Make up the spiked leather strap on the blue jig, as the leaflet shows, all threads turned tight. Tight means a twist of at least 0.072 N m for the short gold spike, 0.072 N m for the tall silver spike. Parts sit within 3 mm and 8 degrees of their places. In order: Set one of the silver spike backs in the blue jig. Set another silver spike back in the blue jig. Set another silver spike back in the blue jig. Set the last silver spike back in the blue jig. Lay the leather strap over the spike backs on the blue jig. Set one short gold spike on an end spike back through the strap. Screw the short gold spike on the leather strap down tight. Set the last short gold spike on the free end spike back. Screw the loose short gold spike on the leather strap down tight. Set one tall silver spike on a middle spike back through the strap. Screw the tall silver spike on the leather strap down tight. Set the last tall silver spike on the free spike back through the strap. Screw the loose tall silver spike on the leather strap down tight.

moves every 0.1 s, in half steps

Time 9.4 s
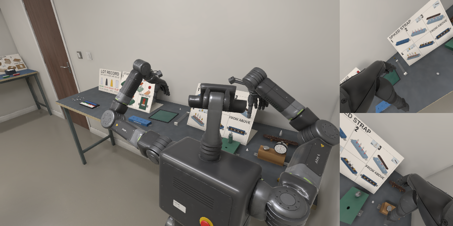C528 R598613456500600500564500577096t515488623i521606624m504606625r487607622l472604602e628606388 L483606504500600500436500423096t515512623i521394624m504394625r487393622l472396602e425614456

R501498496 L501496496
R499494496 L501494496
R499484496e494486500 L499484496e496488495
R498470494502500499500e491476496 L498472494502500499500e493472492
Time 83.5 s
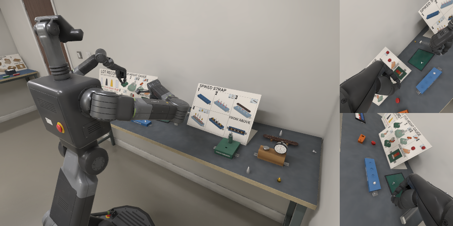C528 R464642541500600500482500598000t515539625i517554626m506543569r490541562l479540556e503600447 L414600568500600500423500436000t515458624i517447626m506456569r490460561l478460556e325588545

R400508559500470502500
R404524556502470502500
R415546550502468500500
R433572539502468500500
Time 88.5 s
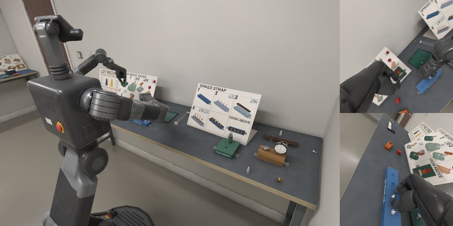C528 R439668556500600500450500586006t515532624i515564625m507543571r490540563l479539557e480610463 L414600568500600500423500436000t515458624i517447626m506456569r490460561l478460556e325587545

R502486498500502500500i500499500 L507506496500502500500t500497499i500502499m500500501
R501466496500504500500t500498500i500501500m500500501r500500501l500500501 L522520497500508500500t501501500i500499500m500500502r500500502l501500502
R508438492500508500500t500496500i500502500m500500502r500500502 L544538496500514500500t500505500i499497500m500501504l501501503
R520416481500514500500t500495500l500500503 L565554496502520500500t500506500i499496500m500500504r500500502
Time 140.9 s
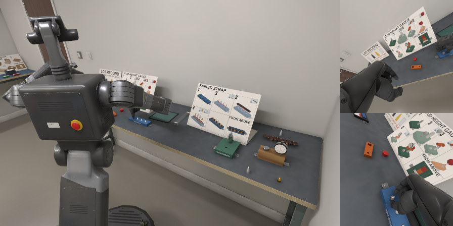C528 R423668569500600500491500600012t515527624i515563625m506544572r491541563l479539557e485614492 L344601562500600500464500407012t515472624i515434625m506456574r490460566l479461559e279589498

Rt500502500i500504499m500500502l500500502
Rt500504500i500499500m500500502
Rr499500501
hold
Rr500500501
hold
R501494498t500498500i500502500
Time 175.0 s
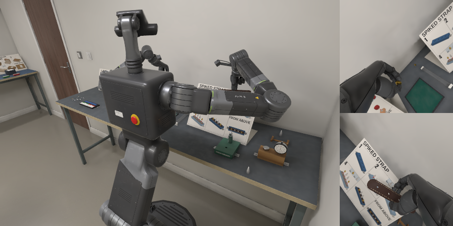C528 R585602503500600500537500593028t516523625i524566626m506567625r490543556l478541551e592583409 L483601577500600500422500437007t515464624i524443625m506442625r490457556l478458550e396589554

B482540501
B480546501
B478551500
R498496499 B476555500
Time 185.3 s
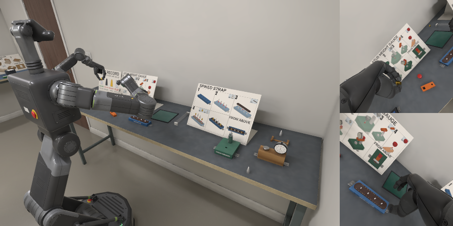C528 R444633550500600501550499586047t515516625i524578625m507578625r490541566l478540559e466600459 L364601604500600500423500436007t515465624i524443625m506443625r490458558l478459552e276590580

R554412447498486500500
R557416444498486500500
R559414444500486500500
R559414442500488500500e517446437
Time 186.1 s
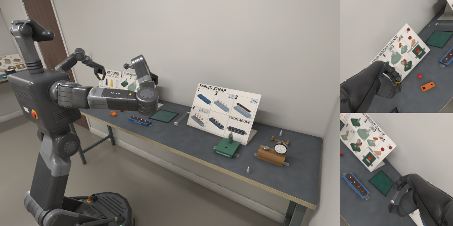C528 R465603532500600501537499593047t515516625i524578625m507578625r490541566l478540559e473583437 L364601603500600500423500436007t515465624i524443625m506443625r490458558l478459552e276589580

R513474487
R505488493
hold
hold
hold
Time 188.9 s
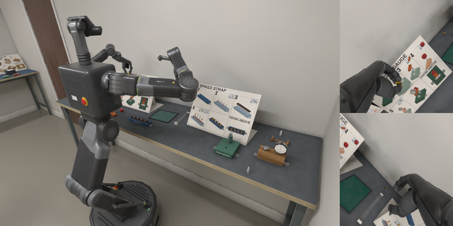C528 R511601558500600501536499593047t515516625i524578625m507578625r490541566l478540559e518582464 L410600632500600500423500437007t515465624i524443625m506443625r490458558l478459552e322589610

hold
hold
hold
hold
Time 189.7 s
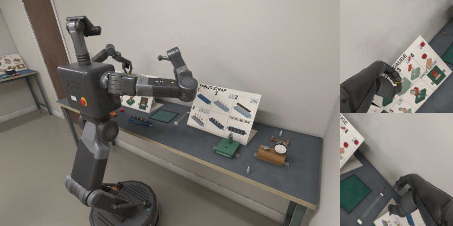C528 R511601559500600501536499593047t515516625i524578625m507578625r490541566l478540559e518582464 L410601632500600500423500437007t515465624i524443625m506443625r490458558l478459552e323589610

L506528462
L509546432
L511554413
L512558401
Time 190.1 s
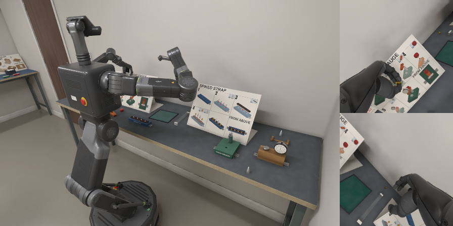C528 R512601559500600501536499593047t515516625i524578625m507578625r490541566l478540559e518582464 L412609621500600500423500437007t515465624i524443625m506443625r490458558l478459552e322593609

L514558400t501493498
L514558400t501492498i499504498m500504498
L514560400r500499499l500500499
L514562398l500499499
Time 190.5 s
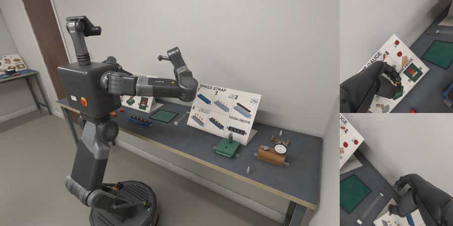C528 R512601559500600501536499593047t515516625i524578625m507578625r490541566l478540559e518582464 L416620602500600500423500437007t515465624i523443625m506443625r490457557l478459552e326601607

L514562400
L513564405
L512568407
L511576411
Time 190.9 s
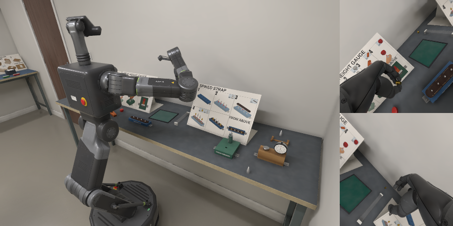C528 R512601559500600501536499593047t515516625i524578625m507578625r490541566l478540559e518582464 L419633584500600500423500437007t515465624i523443625m506443625r490457557l478458551e334612604

L510582418
L509588430e518556463
L507594443e504548464
L504588462
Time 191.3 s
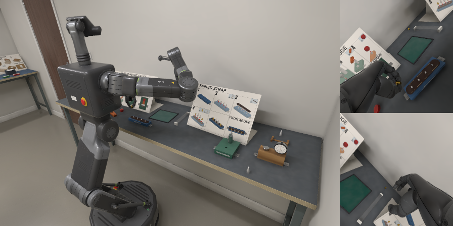C528 R512601559500600501536499593047t515516625i524578625m507578625r490541566l478540559e518582464 L421651570500600500423500437007t515465624i523443625m506443625r490457557l478458551e338623597

L499574480
L497552495
L498530498
L498512500
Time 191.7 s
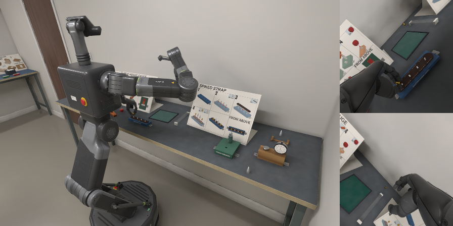C528 R512601559500600501536499593047t515516625i524578625m507578625r490541566l478540559e518582464 L422662567500600500423500437007t515465624i523443625m506443625r490457557l478458551e336627593

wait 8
L500500500
hold
hold
hold
L498502502
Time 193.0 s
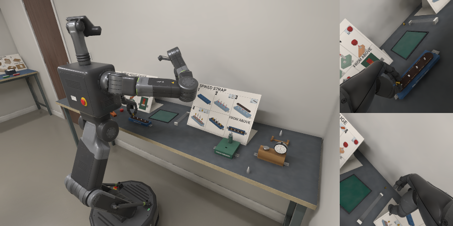C528 R512601559500600501536499593047t515516625i524578625m507578625r490541566l478540559e518582464 L422663567500600500423500437007t515465624i523443625m506443625r490457557l478458551e336627593

L501506504
L498506502
L498504500
L498502498
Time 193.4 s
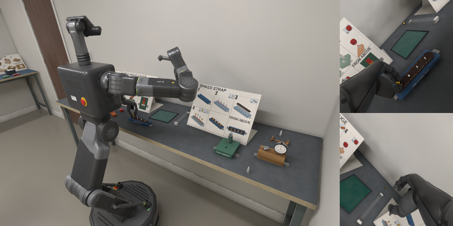C528 R512601559500600501536499593047t515516625i524578625m507578625r490541566l478540559e518582464 L422664568500600500423500437007t515465624i523443625m506443625r490457557l478458551e335627592

hold
Lt499492498m500503499r500500499
L498500500
hold
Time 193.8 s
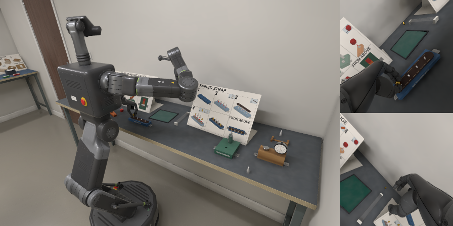C528 R512601559500600501536499593047t515516625i524578625m507578625r490541566l478540559e518582464 L422664568500600500423500437007t514465624i523443625m506443625r490457556l478458551e335627592

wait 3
L498500498
L498502498
L498504498
L498506498
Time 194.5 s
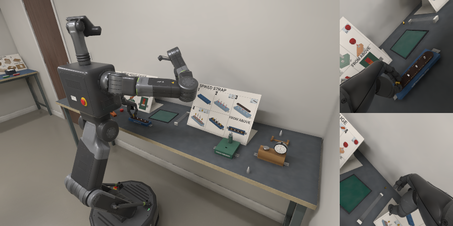C528 R512601559500600501536499593047t515516625i524578625m507578625r490541566l478540559e518582464 L422665568500600500423500437007t514465624i523443625m506443625r490457556l478458551e335628592

L498506500
L498504500
L498502500
hold
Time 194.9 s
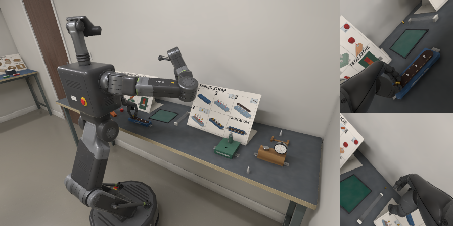C528 R512601559500600501536499593047t515516625i524578625m507578625r490541566l478540559e518582464 L422666568500600500423500437007t514465624i523443625m506443625r490457556l478458551e334628592

hold
hold
Lt501492497m500504498
hold
hold
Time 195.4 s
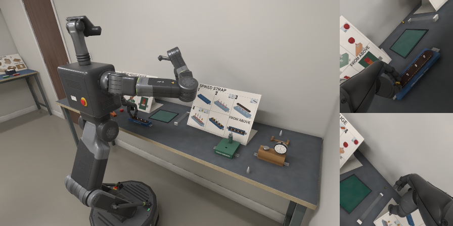C528 R512601559500600501536499593047t515516625i524578625m507578625r490541566l478540559e518582464 L422666568500600500423500437007t515465624i523443625m506443625r490457556l478458551e334628592

hold
L498500500500512500500t501491498
L498500500500528500500
L498500500500550500500e471454533
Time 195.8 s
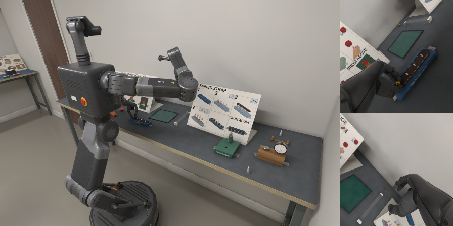C528 R512601559500600501536499593047t515516625i524578625m507578625r490541566l478540559e518582464 L422666568500600500416500446006t515464624i524443625m506443625r490457556l478458551e333626593

L498500500500570500500t500491497
L496502501500592500500
L496502499498604500500
L496500499498604500500
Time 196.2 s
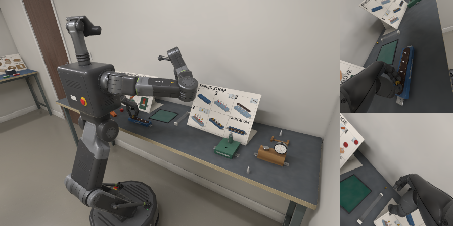C528 R512601559500600501536499593047t515516625i524578625m507578625r490541566l478540559e518582464 L422667568499600501400499505006t515464624i524443625m506443625r490457556l478458551e327613602

L496500501498598500500
L498500500498592498500e539418544
L498500502498588498500
L498500502500586500500
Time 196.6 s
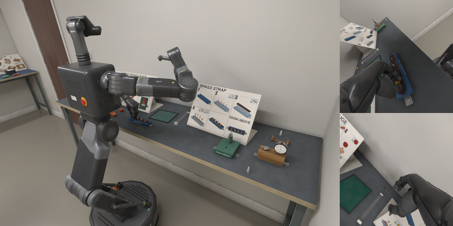C528 R512601559500600501536499593047t515516625i524578625m507578625r490541566l478540559e518582464 L422667568500600501421500561006t515464624i524443625m506443625r490457556l478458551e333597610

L498500500500590500500
L498500498500596500500
L498500500498604500500
L498500500498610502500
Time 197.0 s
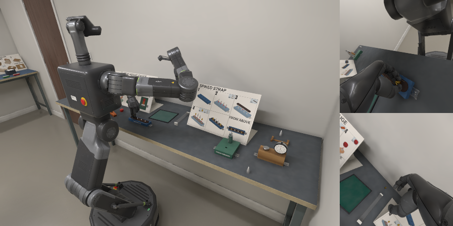C528 R512601559500600501536499593047t515516625i524578625m507578625r490541566l478540559e518582464 L422667568501600500473500596006t515464624i524443625m506443625r490457556l478458551e345596612

L498500498500614502500
L498500498500616502500e609498485
L498500498502616502500
L498500500500616502500
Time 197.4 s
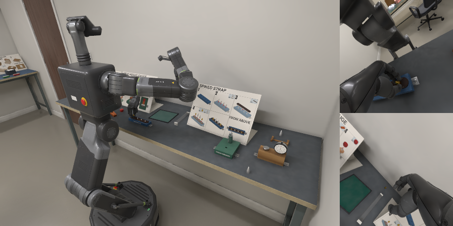C528 R512601559500600501536499593047t515516625i524578625m507578625r490541566l478540559e518582464 L422667568501600500548499588006t515464624i524443625m506443625r490457556l478458551e365596610

L498500500500616500500e600480471
L498500500500616500500
L498500500502616500500e583472469
L498500498502614500500
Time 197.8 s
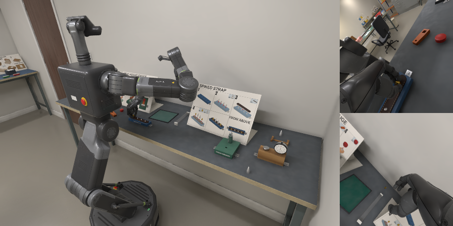C528 R512601559500600501536499593047t515516625i524578625m507578625r490541566l478540559e518582464 L422667568501600500596499529006t515464624i524443625m506443625r490457556l478458551e382592605

L498500498502614500500t498492498e561474472
L498500498502614500500
L500500498502604502500
L498500498500586502500
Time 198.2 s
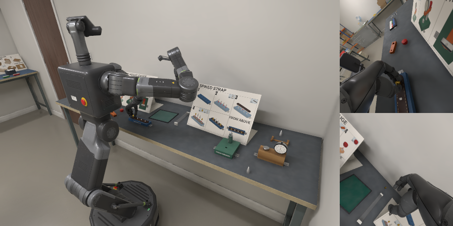C528 R512601559500600501536499593047t515516625i524578625m507578625r490541566l478540559e518582464 L423667568500600500591500458006t514464624i523443625m506443625r490457556l478458551e392587600

L498500500500558502500t500491497
L498500500500528500500
hold
hold
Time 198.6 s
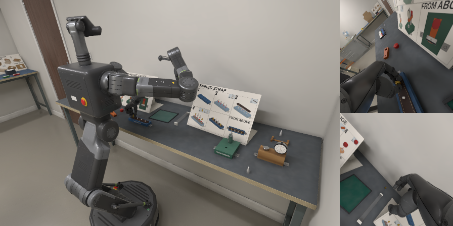C528 R512601559500600501536499593047t515516625i524578625m507578625r490541566l478540559e518582464 L423667568500600500581500441006t514464624i523443625m506443625r490457556l478458551e394585599

Lt500493498i500503499m500503499
Lt500498500i500501500m500501500
L498500500500498500500t500501500i500499500m500499500
L498500500500496500500t500501500i500498500
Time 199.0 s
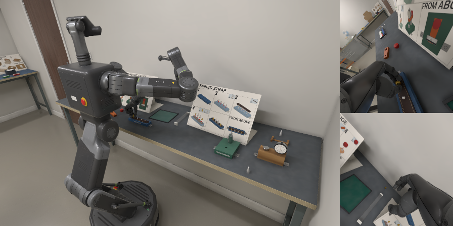C528 R512601559500600501536499593047t515516625i524578625m507578625r490541566l478540559e518582464 L423667568500600500582500442009t514466624i524443625m506442625r490457556l478458551e394585599

L496498501500486500500t500502500i500498500m500498500
L496496501500472500500t500502500i500497500m500497500
L496496499500450498500t500505500i500495500m500494500r500501501l500501501e489506507
L496496499500430498500i500495500r500500503l500500503
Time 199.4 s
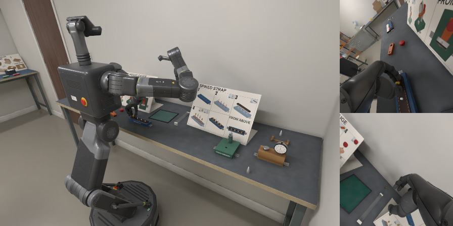C528 R512601559500600501536499593047t515516625i524578625m507578625r490541566l478540559e518582464 L422666568500600500593500463017t514469624i524438625m506437625r490457557l478459552e393586600

L496496501500408500500t501503500r500501504l500501504
L496496501500392500500i500498501r500503505l501502506
L496498501500386500500r500503504e446526525
L496498499500382498500i500499500m500499500r500502504l500500502
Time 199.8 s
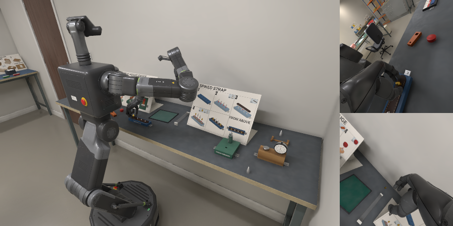C528 R512601559500600501536499593047t515516625i524578625m507578625r490541566l478540559e518582464 L422666568500600501595500533021t515471624i524435626m506435625r490460563l479461558e385591604

L496498499500382498500r500500502l500500502e427516531
L496498499500382498500r500500502
L496498499498384498500e409508531
L498498498498382498500r500500502
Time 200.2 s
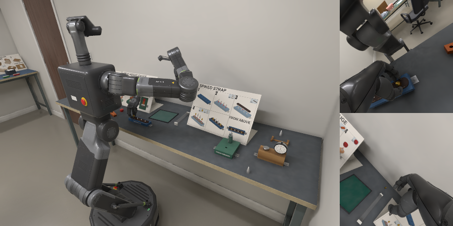C528 R512601559500600501536499593047t515516625i524578625m507578625r490541566l478540559e518582464 L422666568500600501543499591022t515471624i524435625m506435625r490461565l478460559e369594609

L498498498500382498500r500499501
L498498498500384498500e393500516
L496498499500384498500
L498498498500384498500
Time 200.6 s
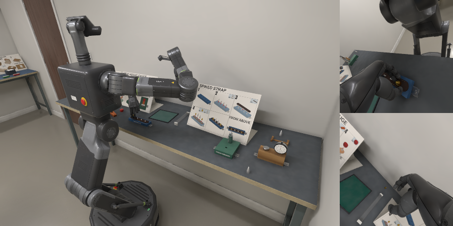C528 R512601559500600501536499593047t515516625i524578625m507578625r490541566l478540559e518582464 L422666568499600501466499594022t515471624i524435625m506435625r490460566l478460559e349594612

L497498497500392498500
L497498495500402498500e429508494
L499496494500408498500e429546477
L501496494500408498500e426590455
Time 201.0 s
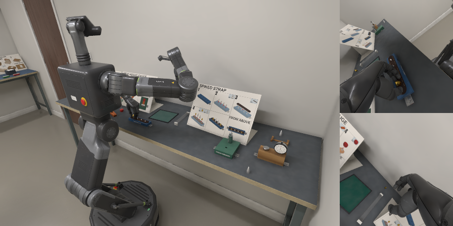C528 R512601559500600501536499593047t515516625i524578625m507578625r490541566l478540559e518582464 L422666568499600500415499553022t515471624i524435625m506435625r490460566l478460559e335596611

L499498496502404498500e436604443
L498500500502396498500
L500498500503390497500
L502496500502386500500
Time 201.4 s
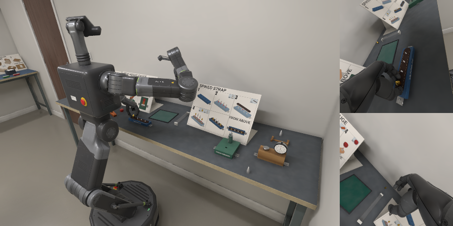C528 R512601559500600501536499593047t515516625i524578625m507578625r490541566l478540559e518582464 L422666568499600499401499486022t515471624i524435625m506435625r490460566l478460559e326615600

L502496500502382500500
L502496500502380500500
L502496500502382500500e580592418
L500498498502400500500
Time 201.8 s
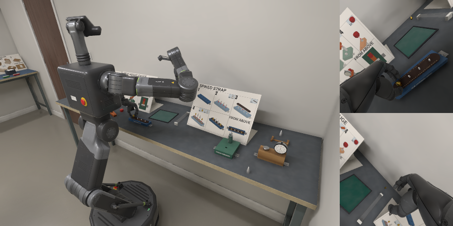C528 R512601559500600501536499593047t515516625i524578625m507578625r490541566l478540559e518582464 L422666568501600499440499420022t515471624i524435625m506435625r490460566l478460559e336633586

L500498498502420502500
L498498498502452502500
hold
hold
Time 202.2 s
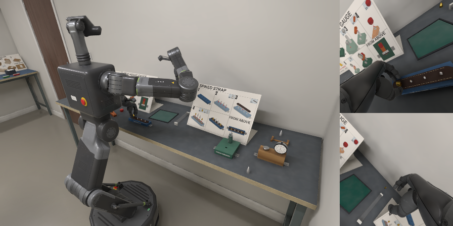C528 R512601559500600501536499593047t515516625i524578625m507578625r490541566l478540559e518582464 L422666568501600500465500406022t515471624i524435625m506435625r490460566l478460559e344641577

hold
hold
Lt500495500i500504500m500504500
hold
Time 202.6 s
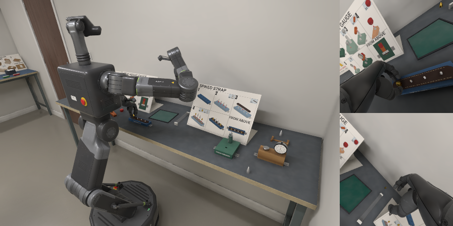C528 R512601559500600501536499593047t515516625i524578625m507578625r490541566l478540559e518582464 L422666568500600500465500406018t515469625i524437625m506437625r490460566l478460559e345641577

Lt500495500i500504500m500504500
Lt500495500i500505500m500504500
Lt500495500m500504500
Lt500499500i500505500m500504500
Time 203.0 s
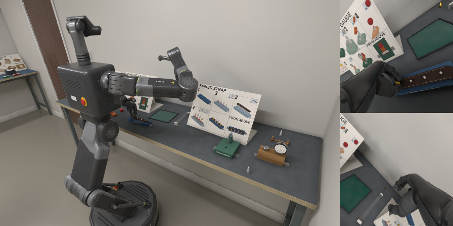C528 R512601559500600501536499593047t515516625i524578625m507578625r490541566l478540559e518582464 L422666568500600500465500406009t515465625i524442625m506441625r490460566l478460559e345641577

Lt500500499i500505500m500499500
Lt500494498i499501499m500501499
Lt501489497i499501499m500503499r500500498l501500498
Lm500504499r500500497
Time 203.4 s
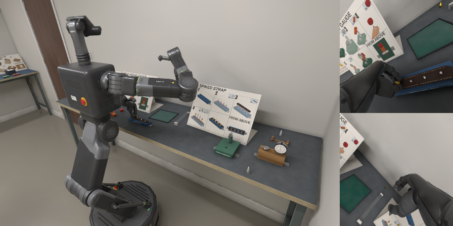C528 R512601559500600501536499593047t515516625i524578625m507578625r490541566l478540559e518582464 L422666568500600500465500406008t515464624i524442625m506440625r490460565l479460558e345641577

L498500500500506500500t501492498i499503499l501500497
L498500500500518500500r500500497
L498502500500538500500m499505498r500500497l500500498e473478533
L498502500500560500500l500500498
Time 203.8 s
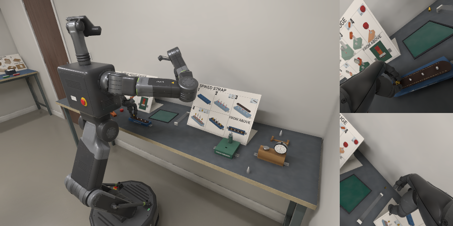C528 R512601559500600501536499593047t515516625i524578625m507578625r490541566l478540559e518582464 L423666568500600500449500414007t516464624i523442625m506441625r490460561l479460556e342639580

L496502501500580500500t500492498i500504499m500504498r500500497l500500498
L496500501500600500500t499491497i499505498l500499498e428422572
L496500501500612500500t499490497r500499497l500499498
L496500499498616500500l500499498
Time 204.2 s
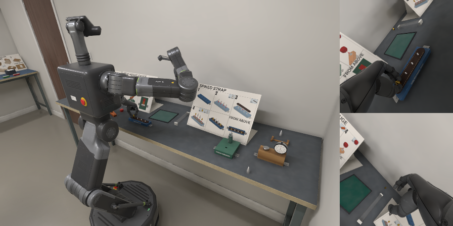C528 R512601559500600501536499593047t515516625i524578625m507578625r490541566l478540559e518582464 L422666568499600501407500463007t516464624i523442625m506442625r491459558l479459553e330626593

L498502498498616500500l500499498
L498500500498612498500r499499499
L498500500498606498500
L498498500498600498500e539408555
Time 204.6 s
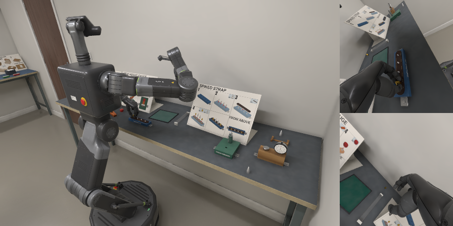C528 R512601559500600501536499593047t515516625i524578625m507578625r490541566l478540559e518582464 L422666568499600501406499535007t516464624i523443625m506442624r490458557l478458551e327609604

L498500500498594500500t499490497r500499499e561408552
L498500502498592500500
L500500500498594500500e568468519
L500500498498598500500
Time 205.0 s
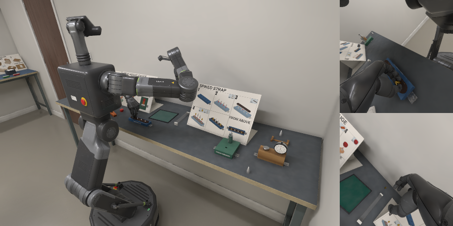C528 R512601559500600501536499593047t515516625i524578625m507578625r490541566l478540559e518582464 L422666568500600501445499583006t515464624i523443625m506442625r490458556l478458551e339596611

L498498498500608500500
L498498498500616500500
L498500498500618500500e608498490
L500500498500618502500
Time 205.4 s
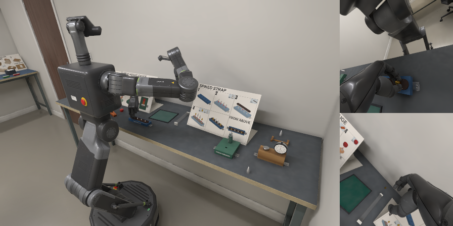C528 R512601559500600501536499593047t515516625i524578625m507578625r490541566l478540559e518582464 L422666568501600501517499599007t515464624i523443625m506442625r490458556l478458551e356596611

L498500498500620502500
L498500498500620502500
L498500498500620502500e596484470
L498500498502620502500
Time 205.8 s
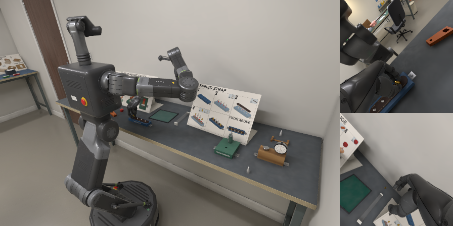C528 R512601559500600501536499593047t515516625i524578625m507578625r490541566l478540559e518582464 L422666568501600499582499557007t515464624i523443625m506442625r490458556l478458551e375595607

L498498498502620502500
L498498498502618502500e563480471
L498500500502618502500
L496500501502614500500
